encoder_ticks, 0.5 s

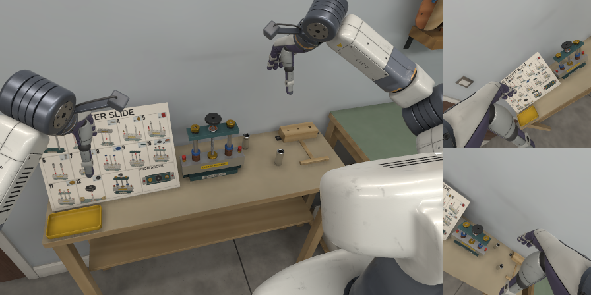R joints 104 28 -66 85 -111 100 -129, 614 -112 458, 0 0 -100, 100 0 0, 96, tips 15 -12 123, 21 106 124, 4 106 125, -13 107 122, -28 104 102. L joints 99 72 -58 112 84 -98 37, 478 360 429, 0 0 -100, -100 0 0, 96, tips 15 12 123, 21 -106 124, 4 -106 125, -13 -107 122, -28 -104 102. Torso joints 683. Base. Camera -30 237 890, 69 -21 -70, -26 -96 4
3231,2365,1294,3017,779,3185,582,96,15,-12,123,21,106,124,4,106,125,-13,107,122,-28,104,102,3172,2870,1392,3321,3006,933,2468,96,15,12,123,21,-106,124,4,-106,125,-13,-107,122,-28,-104,102,683,0,0,2048

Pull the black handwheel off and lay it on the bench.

3232,2364,1293,3016,779,3185,582,96,15,-12,123,21,106,124,4,106,125,-13,107,122,-28,104,102,3172,2871,1392,3321,3007,934,2467,96,15,12,123,21,-106,124,4,-106,125,-13,-107,122,-28,-104,102,683,0,34,2048
